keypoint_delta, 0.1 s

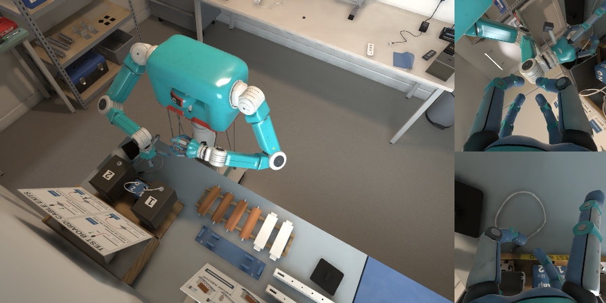R -374 1267 724, -1 100 1, 27 1 -96, 20, tips 0 -17 111, 95 0 110, 0 16 111, -96 0 108. L -221 1053 693, -93 7 37, 13 98 15, 29, tips 0 21 123, 22 0 123, 0 -21 123, -22 0 123. Base. Camera 1337, 1 85 53, 100 -2 0

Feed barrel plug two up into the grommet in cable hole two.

R504506491506501495493500502t500500500i502500498m500500500r500500500 L500500500501504501499495499t500500500i500500500m500499500r499500500
